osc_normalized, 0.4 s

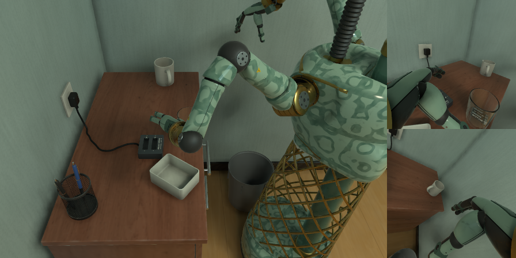R 326 41 289, 0 0 -100, 100 0 0, 81, tips 13 -10 103, 18 89 104, 3 90 105. L 300 388 143, 30 -72 -62, -94 -35 -5, 81, tips 13 31 89, 18 -110 90, 3 -110 91. Camera -199 848 729, 51 -54 -67, -72 -70 1

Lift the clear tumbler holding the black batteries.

[0.000, 0.000, 0.000, 0.000, 0.000, 0.000, -1.00, 0.000, 0.000, 0.000, 0.000, 0.000, 0.000, 0.000, 0.000, 0.000, 0.034, -0.038, -0.264, -0.319, -0.081, 0.116, -1.00, 0.000, 0.000, 0.000, 0.000, 0.000, 0.000, 0.000, 0.000, 0.000]
